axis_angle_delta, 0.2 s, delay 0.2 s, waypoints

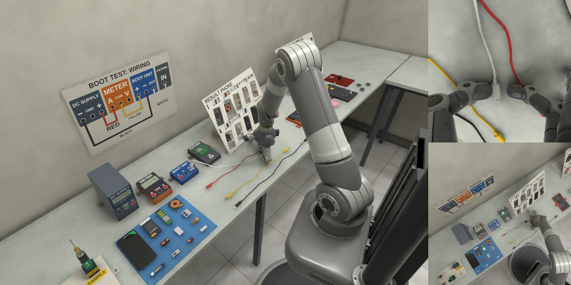R 434 -338 824, 6 -6 -100, 66 -75 9, 21, tips 0 -23 157, 30 113 167, 0 21 160, -30 113 166. Base. Camera 84 592 1721, 43 -64 -63, -85 -52 -6

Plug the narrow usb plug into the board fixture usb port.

position: 0.2 -0.3 0.6; rotation: 0.69 0.72 -0.03 0.4; gripper: 2.3; thumb: 0.0 -0.2 0.1; index: 0.0 1.1 -0.9; middle: 0.0 0.0 0.0; ring: 0.0 1.1 -0.8
base: 0.0 0.0 0.0
